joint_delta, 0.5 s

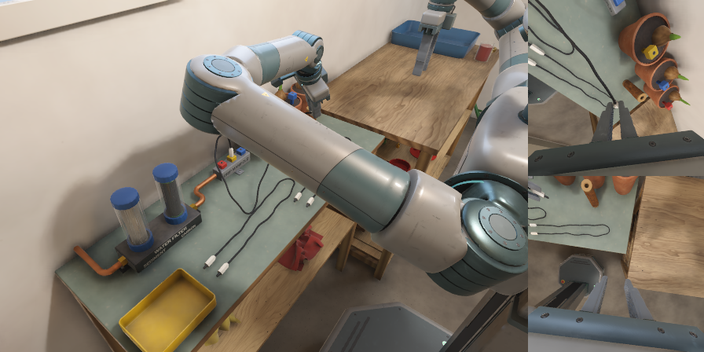R joints 126 79 -86 129 -57 115 -122, 347 -417 289, 0 0 -100, 0 -100 0, 40. L joints 109 13 -98 103 -78 53 -30, 546 -155 192, 9 -49 -87, 85 -42 32, 13. Torso joints 654. Base. Camera 123 639 691, 47 -60 -65, -79 -61 0

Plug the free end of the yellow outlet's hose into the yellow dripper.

L571428498427522646314487 B500500500
